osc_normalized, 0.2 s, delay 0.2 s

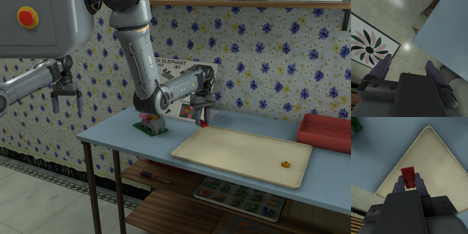R 457 -449 85, 0 0 -100, 45 -90 0, 31. L 446 126 131, 0 0 -100, 0 -100 0, 94. Base. Camera -807 -444 626, 92 8 -38, 8 -100 -1

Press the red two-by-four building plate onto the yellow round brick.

[0.087, 0.243, 0.078, 0.003, 0.000, -0.373, 1.00, 0.000, 0.000, 0.000, 0.000, 0.000, 0.000, -1.00, 0.000, 0.000, 0.000]
